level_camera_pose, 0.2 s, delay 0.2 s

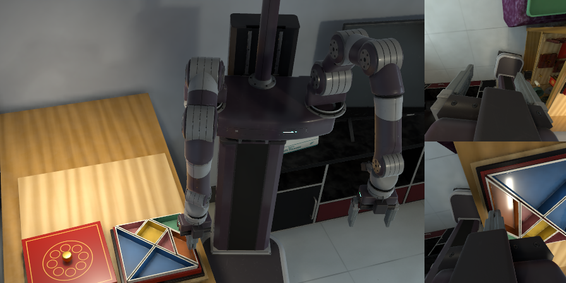R -13 1427 1140, -8 100 -2, -95 -8 -29, 2. L 491 1224 1075, 0 100 0, -100 0 -2, 94. Base. Camera 1485, 2 66 75, 100 -4 0
R497857535492600498405492471002 L623806519500600500400500498094 B500500500

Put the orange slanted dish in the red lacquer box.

R497858535492600498405492471019
